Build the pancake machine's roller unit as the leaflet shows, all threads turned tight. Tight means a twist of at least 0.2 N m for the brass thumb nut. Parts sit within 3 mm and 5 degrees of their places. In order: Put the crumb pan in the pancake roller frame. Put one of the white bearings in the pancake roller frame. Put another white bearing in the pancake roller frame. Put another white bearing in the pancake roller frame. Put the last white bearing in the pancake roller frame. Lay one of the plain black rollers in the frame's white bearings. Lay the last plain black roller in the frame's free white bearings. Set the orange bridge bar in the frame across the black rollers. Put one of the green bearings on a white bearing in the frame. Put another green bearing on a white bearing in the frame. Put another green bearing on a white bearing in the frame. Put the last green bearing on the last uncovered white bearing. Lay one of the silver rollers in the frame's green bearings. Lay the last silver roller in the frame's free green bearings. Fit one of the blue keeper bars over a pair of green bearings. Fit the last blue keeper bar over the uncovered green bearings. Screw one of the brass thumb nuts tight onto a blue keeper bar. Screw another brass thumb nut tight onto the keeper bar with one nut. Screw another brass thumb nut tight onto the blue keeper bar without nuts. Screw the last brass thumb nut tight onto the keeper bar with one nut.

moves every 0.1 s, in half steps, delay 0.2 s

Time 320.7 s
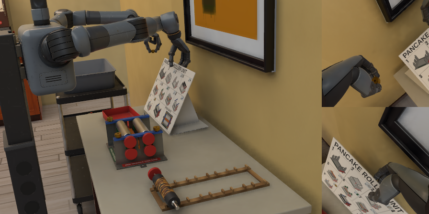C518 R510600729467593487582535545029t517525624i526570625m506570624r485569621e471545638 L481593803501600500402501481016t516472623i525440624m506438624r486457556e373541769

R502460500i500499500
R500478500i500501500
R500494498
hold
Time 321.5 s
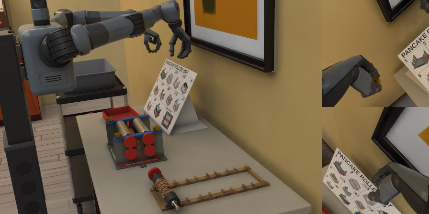C518 R511588729467593487582535545028t517525624i525569625m506569624r485569621e469540640 L481593803501600500402501481016t516472623i525440624m506438624r486457556e373541769

L497484427500508500500t502485496i500507498m500508497
L497504401500508500500t501488497i500506498m500507497
L498524383500510500500t501486496m500508496
R500498500 L496534377498512502500t501484495i499508497m500509496
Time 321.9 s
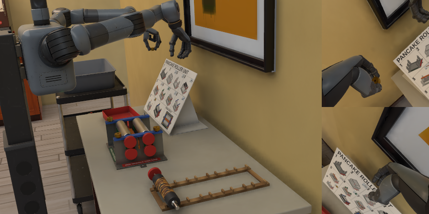C518 R511588729467593487582535545028t517525624i525569625m506569624r485569621e469540640 L481589794501600500401501484016t517472623i525440625m506438624r486457556e370538769

L496534377498512502500t502481494i499509497
L498534374498510500500m500509496
L498534374498510500500
L496534375500512500500e515512503
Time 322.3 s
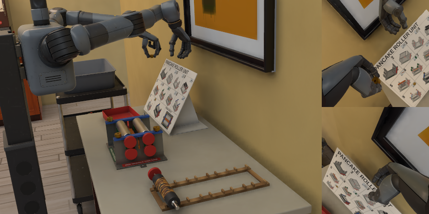C518 R511588729467593487582535545028t517525624i525569625m506569624r485569621e468540641 L480595768500600500400500492016t516472623i525440624m506438624r486457556e366538768

L496532375500512500500e525514504
L496532375498512500500e533526504
L496534377498512500500e543532503
L496534377500512500500e551538501
